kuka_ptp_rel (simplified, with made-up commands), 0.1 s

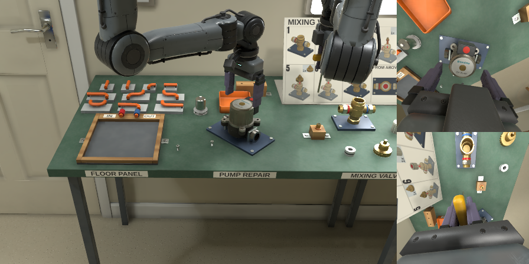R joints -17 -8 15 117 -21 -99 -95, 321 -280 198, 0 0 -100, -99 -17 0, 21. L joints -5 6 -52 100 -7 -91 15, 239 -33 143, 0 0 -100, -71 -71 0, 94. Torso joints 691. Base. Camera -767 89 701, 83 1 -56, 1 -100 0

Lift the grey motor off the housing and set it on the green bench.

R: GRIP(14.8)
L: PTP_REL {A1 0.11, A2 -0.03, A3 -0.05, A4 -0.55, A5 0.02, A6 0.46, A7 0.03}
